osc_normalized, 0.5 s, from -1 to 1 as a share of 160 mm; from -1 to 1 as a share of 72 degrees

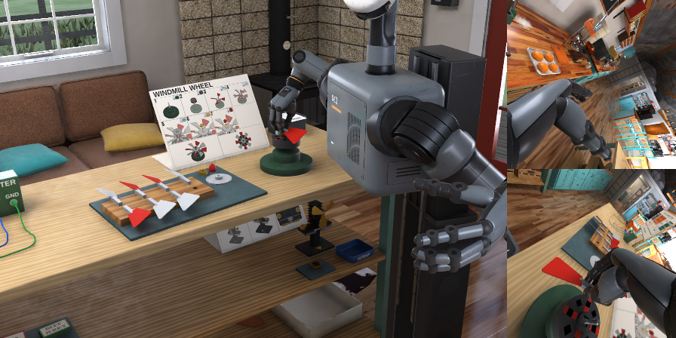R 97 -614 167, 1 -10 -99, 92 38 -3, 6, tips 16 35 124, 24 57 125, 6 58 124, -13 42 57. L 235 529 408, 89 -45 -1, -42 -84 34, 96, tips 17 13 122, 29 -106 123, 6 -107 125, -18 -107 121. Base. Camera 623 1163 772, -21 -90 -38, -97 24 -3

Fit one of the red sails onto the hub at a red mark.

[-0.273, -0.002, -0.065, 0.056, 0.006, -0.001, 1.00, 0.000, 0.000, 0.000, 0.000, 0.000, 0.000, 0.000, 0.000, 0.000, 0.000, 0.000, 0.000, 0.000, 0.000, 0.000, 0.000, 0.000, 0.000, -1.00, 0.000, 0.000, 0.000, 0.000, 0.000, 0.000, 0.000, 0.000, 0.000, 0.000, 0.000, 0.000, 0.000, 0.000, 0.000]
